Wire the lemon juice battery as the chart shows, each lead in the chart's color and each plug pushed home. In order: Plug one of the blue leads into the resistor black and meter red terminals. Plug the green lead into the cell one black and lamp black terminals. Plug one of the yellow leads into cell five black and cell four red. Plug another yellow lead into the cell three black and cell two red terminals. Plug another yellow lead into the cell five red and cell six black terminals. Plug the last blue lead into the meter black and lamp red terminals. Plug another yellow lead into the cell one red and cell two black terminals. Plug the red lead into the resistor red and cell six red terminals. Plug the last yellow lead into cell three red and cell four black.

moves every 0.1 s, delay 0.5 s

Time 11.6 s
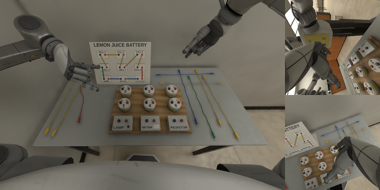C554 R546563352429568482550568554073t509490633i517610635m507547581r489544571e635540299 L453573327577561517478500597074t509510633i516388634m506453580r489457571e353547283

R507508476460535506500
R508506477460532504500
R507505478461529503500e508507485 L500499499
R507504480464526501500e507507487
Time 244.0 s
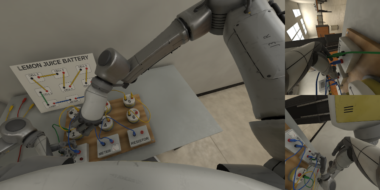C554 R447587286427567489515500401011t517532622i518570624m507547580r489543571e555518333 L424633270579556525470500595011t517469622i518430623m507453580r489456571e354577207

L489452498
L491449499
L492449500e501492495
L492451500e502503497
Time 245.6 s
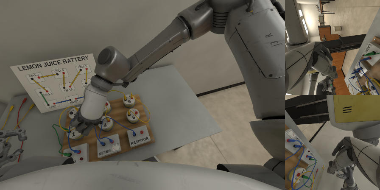C554 R447586286427567488515500401011t517532622i518570624m507547580r489543571e555517333 L408586268579556525470500595010t517468622i518430624m507453580r489456571e354558198

B501513549
B501515557
B501517563
B502518569
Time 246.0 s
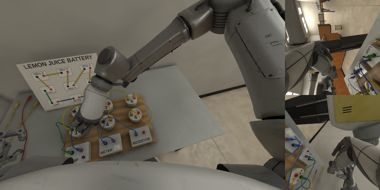C554 R447586286427567488515500401011t517532622i518570624m507547580r489543571e556517333 L408586268579556525470500596010t517468622i518430624m507453580r489456571e353558200

B502520575
B501521579
B501522580
B501521581
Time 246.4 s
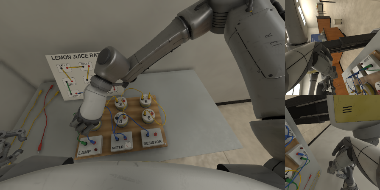C554 R447586286427567488515500401011t517532622i518570624m507547580r489543571e558517332 L408587267579556525470500595010t517468622i518430624m507453580r489456571e354559201

B501521582
B501521579
B502521576
B502519571
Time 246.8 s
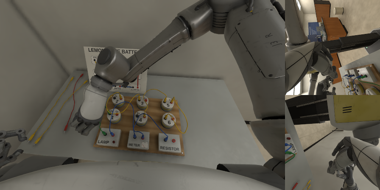C554 R447586286427567488515500401011t517532622i518570624m507547580r489543571e559517331 L408587267579556525470500595010t517468622i518430624m507453580r489456571e354559201

B501517565
B501515558
B501513551
B501511543
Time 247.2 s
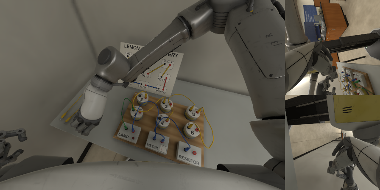C554 R447586286427567488515500401011t517532622i518570624m507547580r489543571e559517331 L408587267579556525470500595010t517468622i518430624m507453580r489456571e354559202

B501509532
B501506522
B501503512
hold
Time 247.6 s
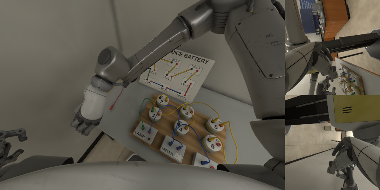C554 R447586286427567488515500401011t517532622i518570624m507547580r489543571e558517332 L409587267579556525470500595010t517468622i518430624m507453580r489456571e355559201

hold
hold
hold
hold
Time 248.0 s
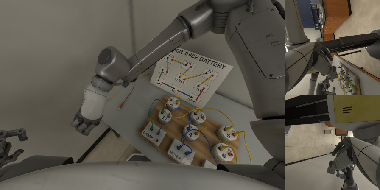C554 R447587286427567488515500401011t517532622i518570624m507547580r489543571e556517333 L409587268579556525470500595010t517468622i518430624m507453580r489456571e354558199

R500501501499502499500i500499500
R501503503497505499500
R500506507494509498500
R499508511492513497500
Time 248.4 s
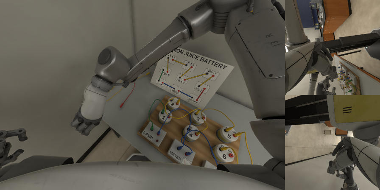C554 R447586286427567488515500401011t517532622i518570624m507547580r489543571e555517333 L408587268579556525470500595010t517468622i518430624m507453580r489456571e353558198

R498510513492515496500
R497511513491515496500
R497511512491515496500
R497511513491516495500
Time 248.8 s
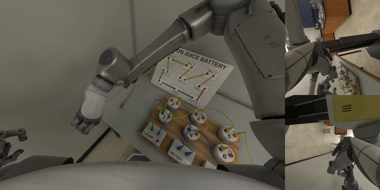C554 R447588287427568490510496401010t517532622i518570624m507547580r489543571e556518334 L408587268579556525470500595010t517468622i518430624m507453580r489456571e354559198

R497510513491516495500
R498510513491516496500
R498510514491516496500
R497510514491516496500
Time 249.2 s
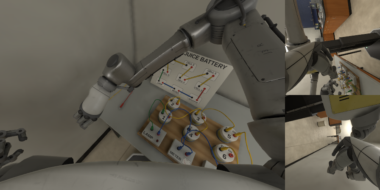C554 R445592293430572496488483402010t517532622i518570624m507547580r489543571e559525335 L408587268579556525470500595010t517468622i518430624m507453580r489456571e354559198

R497509514491516496500
R497509514491516496500
R497508515491515496500
R497509515491516496500
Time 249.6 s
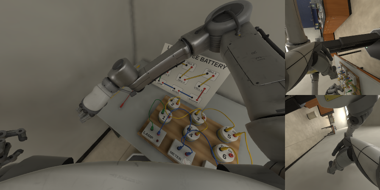C554 R444598300436576501464471411010t517532622i518570624m507547580r489543571e562533336 L408587268579556525470500595010t517468622i518430624m507453580r489456571e354558198

R497509515491516496500
R497509514491516496500
R497509514491516496500
R496509515492515495500
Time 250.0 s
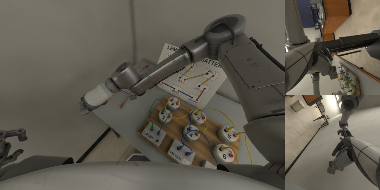C554 R442602306442581504443463427010t517532622i518570624m507547580r489543571e565540337 L408587268579556525470500595010t517468622i518430624m507453580r489456571e354559198

R496508515492515495500
R496508514491516496500
R497509515491516496500
R497509516491516496500
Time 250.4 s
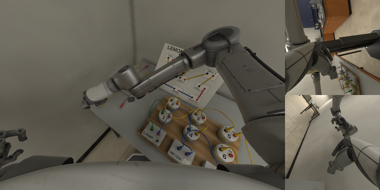C554 R441607313448585505425458448010t517532622i518570624m507547580r489543571e567548337 L408587268579556525470500595010t517468622i518430624m507453580r489456571e354559198

R497510515491516496500
R497510514491516496500
R497511513492516496500
R497512513492516495500
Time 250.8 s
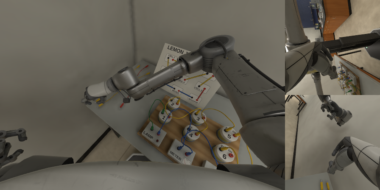C554 R439611320456590504413459473010t517532622i518570624m507547580r489543571e567554337 L408587268579556525470500595010t517468622i518430624m507453580r489456571e354559198

R498512513491515495500
R498512513491515496500
R497512513491516496500
R497512513491516496500
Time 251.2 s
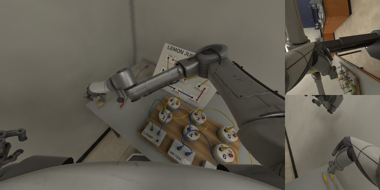C554 R437616327463593501407463500010t517532622i518570624m507547580r489543571e566561336 L408587268579556525470500595010t517468622i518430624m507453580r489456571e354559198

R497512513492516495500
R498512514492516495500
R497512513491515496500
R498512513491515496500
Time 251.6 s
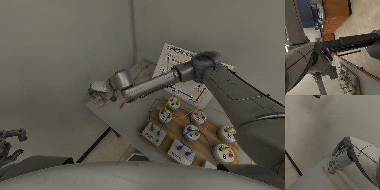C554 R436622333469595495408471526010t517532622i518570624m507547580r489543571e563567335 L408587268579556525470500595010t517468622i518430624m507453580r489456571e354558198

R498512513491516495500e485504498
R498513513492516495500e484503498
R498516511494513496500
R499521508495509497500
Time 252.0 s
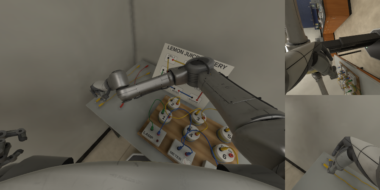C554 R435627339474596489415483550010t517532622i518570624m507547580r489543571e559572334 L408587268579556525470500595010t517468622i518430624m507453580r489456571e354559198

R500525504497505499500
R501527501
R501521499
R501513498
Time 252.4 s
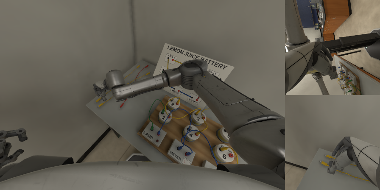C554 R434634345477595481428496569010t517532622i518570624m507547580r489543571e554575333 L408587267579556525470500595010t517468622i518430624m507453580r489456571e354559198

R501506499
hold
hold
hold
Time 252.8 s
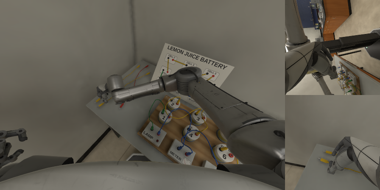C554 R433645346477595479433500574010t517532622i518570624m507547580r489543571e551581330 L408587267579556525470500595010t517468622i518430624m507453580r489456571e354559198

hold
hold
R501498500
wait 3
R498502496
R495505492
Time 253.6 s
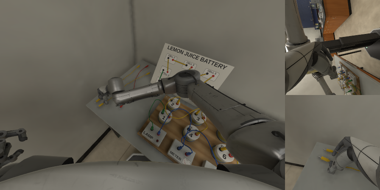C554 R433647346477595479433500574010t517532622i518570624m507547580r489543571e550584329 L408587268579556525470500595010t517468622i518430624m507453580r489456571e354559198

R491509489e488506496
R489511488
R492511491
R497509493500499500500
R500507497
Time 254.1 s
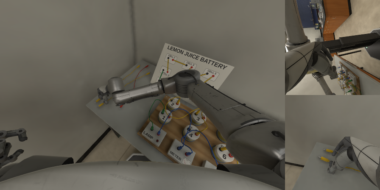C554 R433647346477595479433500574010t517532622i518570624m507547580r489543571e550585329 L408587268579556525470500595010t517468622i518430624m507453580r489456571e354559198

R501505499
hold
hold
Rt500503500i500497500
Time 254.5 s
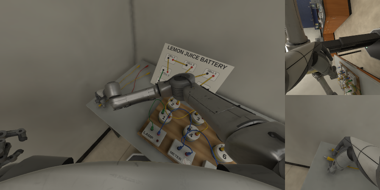C554 R429652342477595479432500574010t517532622i518570624m507547580r489543571e546588326 L408587268579556525470500595010t517468622i518430624m507453580r489456571e354559198

Rt500504501i500496501
hold
Rt500504501i500496501
Rt501505500i501495500
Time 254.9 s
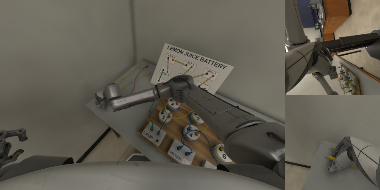C554 R428654342477595479432500573010t517532622i518569623m507547580r489543571e545589326 L408587268579556525470500595010t517468622i518430624m507453580r489456571e354559198

Rt501505500
Rt501505500i501496500
Rt500501500i500499500
Rt500504498i500496498m500500498r500500498
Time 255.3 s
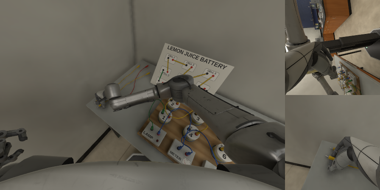C554 R428654342477595479432500573005t517535622i518566624m507547580r489543571e545589326 L408587268579556525470500595010t517468622i518430624m507453580r489456571e354559198

Rm500500496r500500497
Rr500500497
Rm500500497r500500497
Rt500504500m500500497r500500497
hold
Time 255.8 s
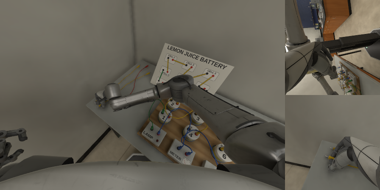C554 R428654342477595479432500573000t518538622i519563623m507547580r489543571e545589326 L408587268579556525470500595010t517468622i518430624m507453580r489456571e354559198

Rm500501497r500501498
R501500499 Lt500502500i500499500
R501498499
R502492498501500500500
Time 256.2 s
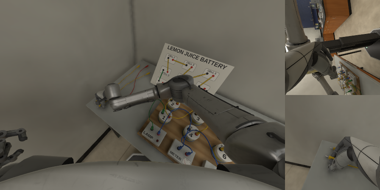C554 R428654342477595479432500573000t518539621i519562622m507547576r489543567e545589326 L408587268579556525470500595010t517468622i518430624m507453580r489456571e354559198

R504485498502498500500
R509480497505495501500t500504499i501496499r500501499
R515478495508492502500t500502499i500498500m500500499
R519477494510489502500i500497500
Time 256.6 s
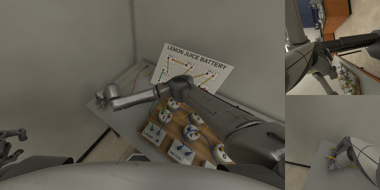C554 R428654342477595479432500573000t518539622i519563623m507548573r489544565e545589326 L408587268579556525470500595011t516469622i518429624m507453580r489456571e354559198

R521477494511487502500t500503499i500497499r500500499e524482509
R522477493511487502500t500504498i501496498m500500499r500500498
R523478493511486502500t500505498i501495498m500500498r500501498 L502500500
R523478493512486502500t500506498m500501497r500501498 L505501504501501500500
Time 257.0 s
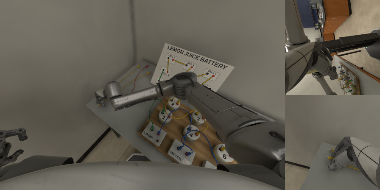C554 R431648341478596483428496570000t518540622i519562623m507548572r489545564e548587327 L408587268579556525470500595012t516470622i518429624m507453580r489456571e354559198

R523477493512486502500t500507497i501494497r500501498 L510502509502502500500
R523478493512486502500t500507498 L516503515503502500500
R523478494511486502500t500508498i501493497 L520504520504502501500
R523478494511486502500t500508497 L521505522505503501500
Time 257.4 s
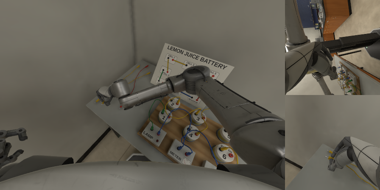C554 R440638339477597495417483554000t518540622i519561623m507548571r489545563e559581331 L408587268579556525470500595012t516470622i518429624m507453580r489456571e354559198

R523477493511487502500t500507497 L522506523505503500500
R523478493512487502500t500507497e526479499 L522506523505503500500
R523478493512486502500t500507497e525475499 L522505522505503500500
R524478493512486502500t500507497m500500499e525476497 L522505522505503500500e494484536
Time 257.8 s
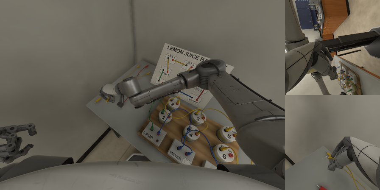C554 R449629337473596508409472532000t518540622i519561623m507549568r489547561e571574332 L413588273580555524473497596012t516470622i518429624m507453580r489456571e352558203

R524478494511486502500t500507497e526477495 L522506523505502500500e495479538
R524478494511486502500t500507497e525477494 L522505524505502500500e496477540
R523479494512487503500t500507497e524477493 L522505523505503500500e499478542
R523478494512487503500t500507497 L521505523506503500500
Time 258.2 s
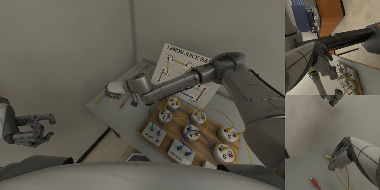C554 R458619335468593520406466508000t518540622i519561623m507549568r489547560e583566332 L422591283581554523478491597012t516470622i518429624m507453580r489456571e347556217

R523479494511487502500t500507497 L520505523505502500500
R523479494511486501500t500507497 L520505522505502501500
R523479494511486502500t500507497 L521505522505503501500
R523478495512487502500t500507497 L522506523505503500500
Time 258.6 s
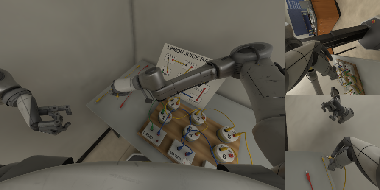C554 R468610333460587528408464482000t518540622i519561623m507549567r489547560e594556330 L432594293582552523483485597012t516470622i518429624m507453580r489456571e345548234

R523478495512487502500t500507497 L523506523505503500500
R524478495512486502500t500507497 L523505523505503500500
R524479495512486502500t500507497 L523505523505503500500
R524479495512486502500t500507497 L522505523505502500500
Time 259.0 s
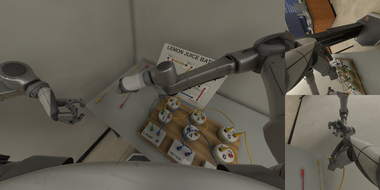C554 R477601331451580534415466458000t518540622i519561623m507549567r489547560e605547325 L440596303583551523487478597012t516470622i518429624m507453580r489456571e345547250

R523478496512486502500t500507497 L521506522505502501500
R523478496511487502500t500507497 L521507521504503501500
R523478496511487502500t500507497 L520509521504503500500
R523479496512487502500t500507497 L519511520505503500500
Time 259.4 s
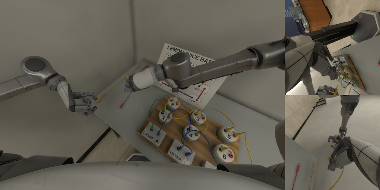C554 R486591329441572538427473437000t518540622i519561623m507549567r489547560e615538319 L449599314584549522492471595012t516470622i518429624m507453580r489456571e348563264

R522479496511487502500t500507497e512487484 L518513519505502500500
R519480497509489502500t499507497 L518514518505502501500
R514481498508491501500t499507497 L518513519505503501500
R510483498506494501500t499507497 L518513519504503500500
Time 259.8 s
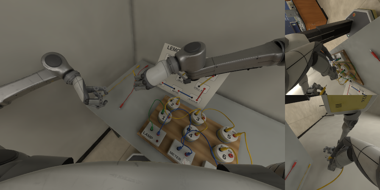C554 R495582327432563537442484420000t518540622i519561623m507549567r489547560e623532311 L458602324585548521496465594012t516470622i518429624m507453580r489456571e355573278

R507484499504496501500t499506498i501495498 L517514519504502500500
R505485499502497500500t499504499i500497499m500500501 L517514518504502500500
R502486498t499503499i500498499m500499502r500499501 L517513518505502501500
R500487498t499503499m500499503r500499502 L518514518505502501500
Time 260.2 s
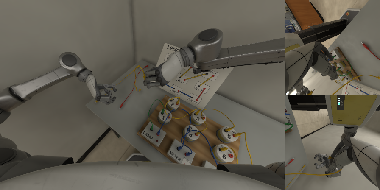C554 R504573325424555534457496410000t518540622i519561623m507549567r489547560e629526303 L466608332586547521501459591012t516470622i518429624m507453580r489456571e362580288

R500488499t499503499m500499503r500499503 L518513519505503500500
R500489499t499503499 L517514519504503500500
R500490499t499503499m500500502 L517513518504502500500
R500491498t499503499 L514511515504502501500
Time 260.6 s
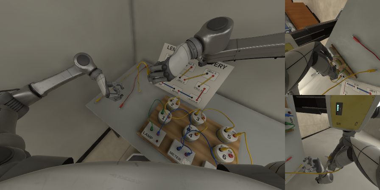C554 R506566325422553532462500407000t518540622i519561624m507549568r489547560e631523300 L474614341587546519504454589012t516470622i518429624m507453580r489456571e370585297

R500494498t499503498 L510506510
R500496498t499503498 L505503505502500500500
Rt499503499 L502502501
Rt499503499
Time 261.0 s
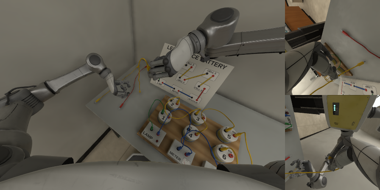C554 R506562325422553532462500407000t518540623i519561623m507547571r489545563e630520299 L481621349588544518509449585012t516470622i518429624m507453580r489456571e378589304

Rt499503499
Rt499503499r500500501
Rt499503499
Rt499503499
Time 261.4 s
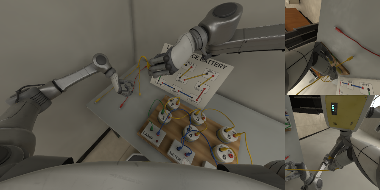C554 R506560325422553532462500407000t518540622i519561623m507547572r489545563e630519298 L485624354588544518510446583012t516470622i518429624m507453580r489456571e383590308

R499500499t499504499i501497499 L499499499
Rt499504499
Rt499504499 L499499499
Rt499503499
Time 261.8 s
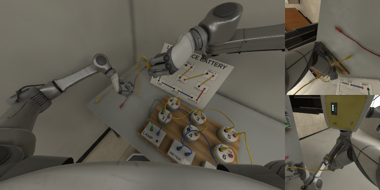C554 R506560325422553532462500407000t518540622i519561623m507547572r489545564e630519298 L485624354588544518510446583012t516470622i518429624m507453580r489456571e383591308

Rt499503499
Rt499503498
Rt499503498 L500500499
Rt499503499 L501508500498500500500
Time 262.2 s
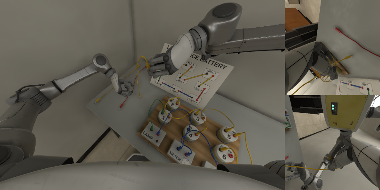C554 R506560325422553532462500407000t518540623i519561624m507547572r489545564e630519299 L485624354588544518510446583012t516470622i518429624m507453580r489456571e383591308

Rt499504499i500497499 L503518501496501500500
Rt499504499 L506530503494501500500
Rt499504499 L508538504493501499500
Rt499503498 L510537504493501499500
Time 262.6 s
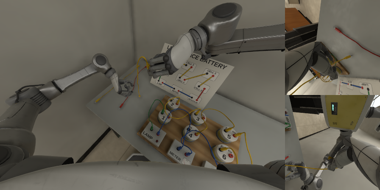C554 R506560325422553532462500407000t518540622i520561624m507548572r489545564e630519299 L485624354588544518510446583012t516470622i518429624m507453580r489456571e383591308

Rt499503498 L513530503495500500500
Rt499503498 L516520501
Rt499504499 L517513500
Rt499504499 L514507500
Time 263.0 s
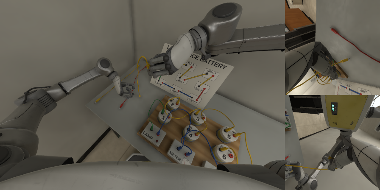C554 R506560325422553532462500407000t518540623i519561624m507548572r489545564e630519299 L486634355588545514511452587012t516470622i518429624m507453580r489456571e387594309

Rt499504499 L509504500
Rt499504499 L504501500
Rt499504498
Rt499504498
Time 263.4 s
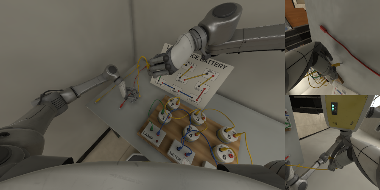C554 R506560325422553532462500407000t518540622i519561624m507548572r489545564e630519298 L492646356589545510511457590012t516470622i518429624m507453580r489456571e396601310

Rt499503498 Lt500498500i500502500
Rt499504499 Lt501495500i501505500
Rt499504499
Rt499504499 Lt501495500i501505500
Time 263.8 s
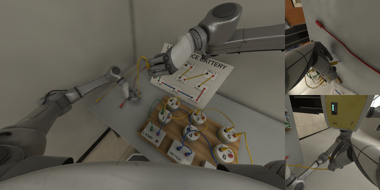C554 R506560325422553532462500407000t518540623i519561624m507548572r489545564e630519299 L496647357589545511511457590012t516470622i518429624m507453580r489456571e399602311

Rt499504498 Lt501495500i500505500
Rt499503498 Lt501495500i500505500
Rt499503498 Lt501495500i500505500
Rt499504499 Lt500498499i500503498
